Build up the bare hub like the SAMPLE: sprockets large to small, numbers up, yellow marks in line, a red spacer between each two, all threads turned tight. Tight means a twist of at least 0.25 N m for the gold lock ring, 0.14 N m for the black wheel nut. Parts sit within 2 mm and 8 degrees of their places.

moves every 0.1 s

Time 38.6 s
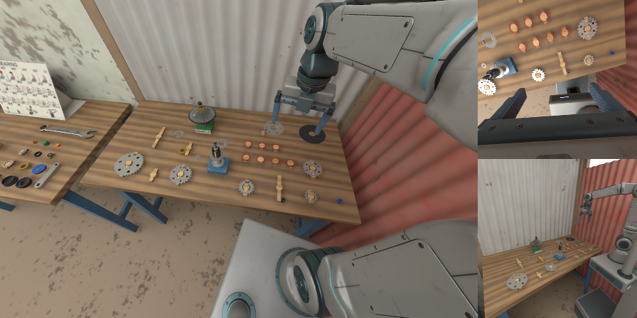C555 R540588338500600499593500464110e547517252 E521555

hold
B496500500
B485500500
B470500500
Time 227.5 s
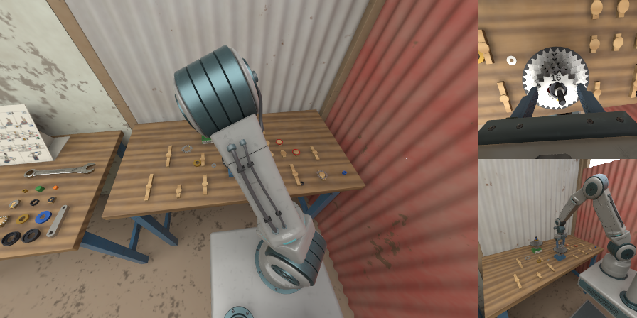C552 R498649372510599503599489513067e493534304 E493552

R504501500
R504501501
hold
R503501502
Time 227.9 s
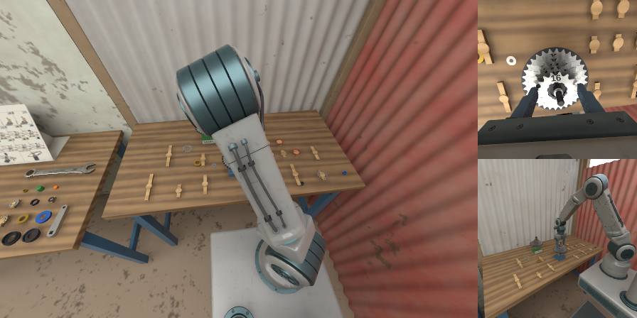C552 R498649372510599503599490513067e493534304 E493552

R503501502500501500500
R502501502499501502500
R502501502499500504500
R502502502500500505500
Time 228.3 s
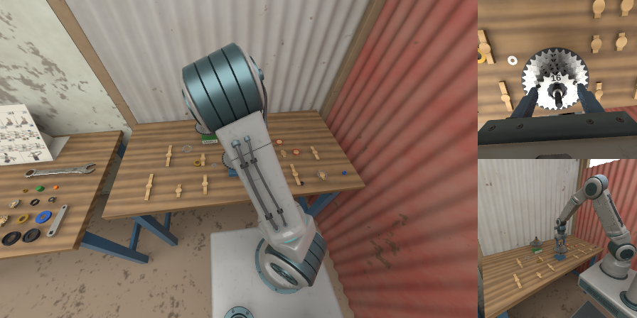C552 R499650373506600501599494512067e495534306 E493552

R501502501500500506500
R501503501500500505500
R501504500
R501506500
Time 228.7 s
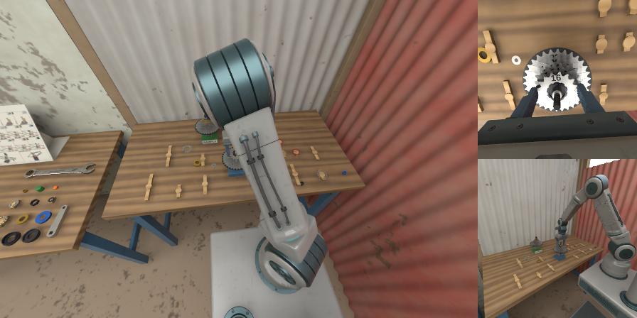C552 R498651373500600501599500513067e498533307 E493552

R500507500
hold
hold
R501501500
hold
R500500500
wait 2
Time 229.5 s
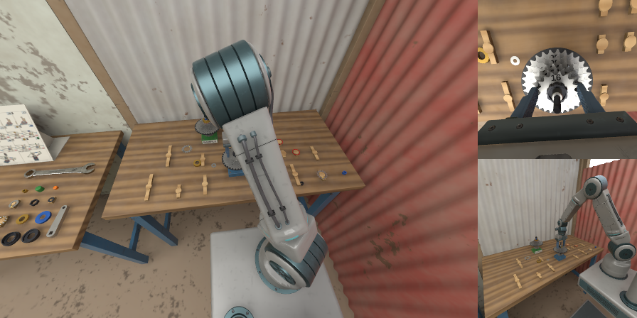C552 R498652372500600501599500512067e497534308 E493552

hold
hold
R500500500500500500512
hold
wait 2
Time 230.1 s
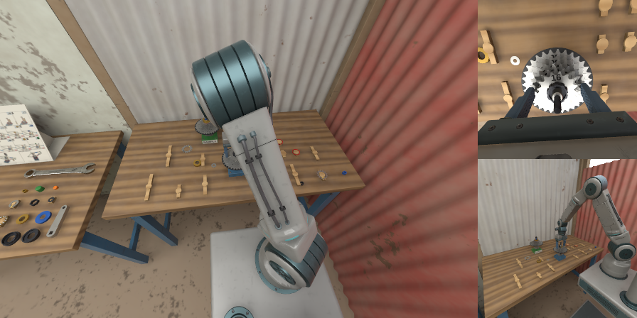C552 R498652372500600501599500512079e497534308 E493552

R500493500
R500481500
R502473507
R505473520
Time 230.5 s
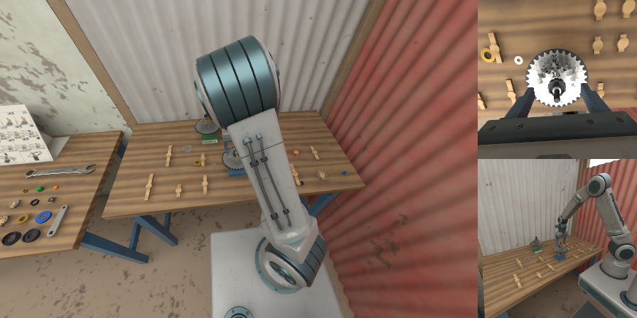C552 R499644375500600501599500512079e499532305 E493552

R512481535500500500475
R521492543
R529501544
R534507543499500500500
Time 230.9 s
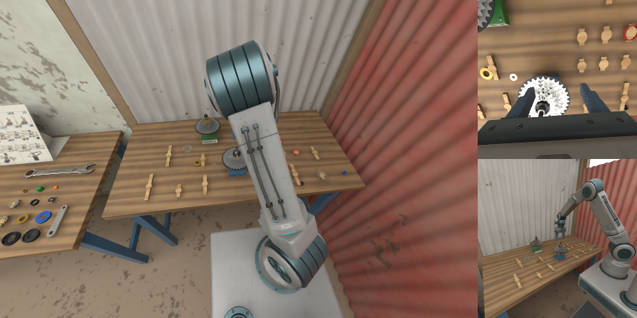C552 R508641391500600501599500512062e501536315 E493552

R537511540
R538513538e509523536
R539515535
R540517534
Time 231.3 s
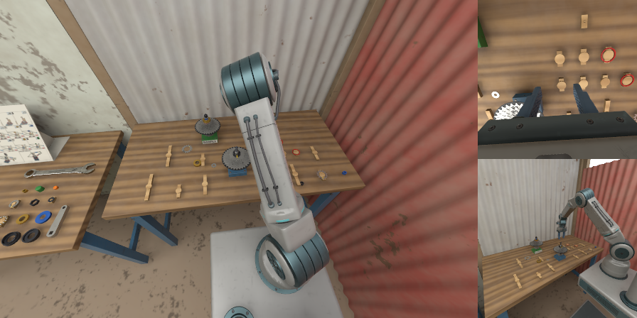C552 R524647407500600500599500513054e505546330 E493552

R542519532
R542521529
R542523526
R543525522
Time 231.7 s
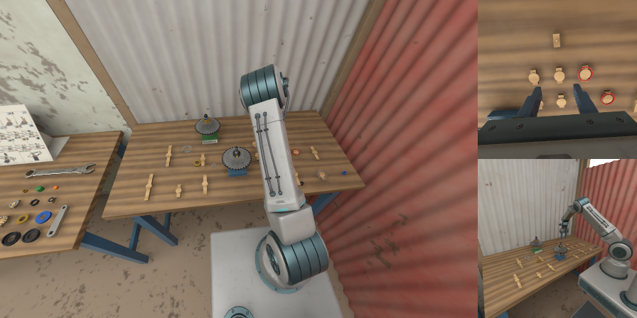C552 R542656418500600500599500513054e514556343 E493552

R542528517
R539530509e520525520
R531530500
R522527491500500500500
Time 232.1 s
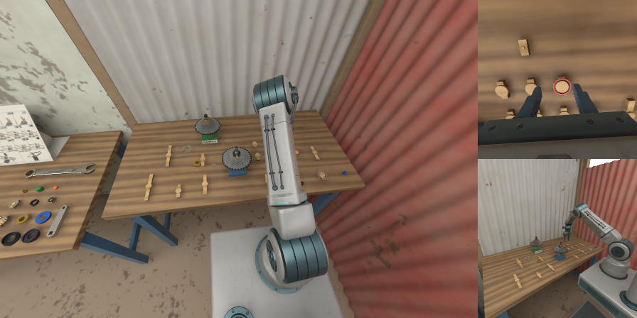C552 R556668421500600500599500513054e523566351 E493552

R512522487
R505517490
R501511494
hold
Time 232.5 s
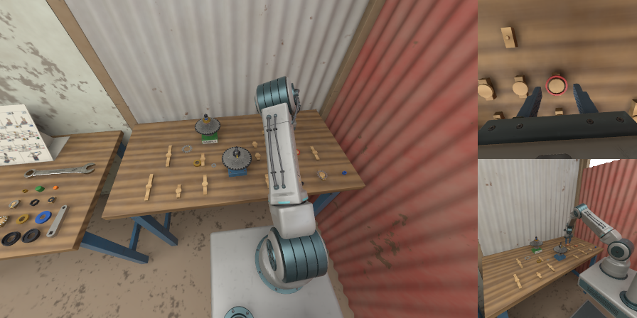C552 R558675417500600500599500513054e525568352 E493552

R500501499
hold
hold
R499506501
R499511501500501500500
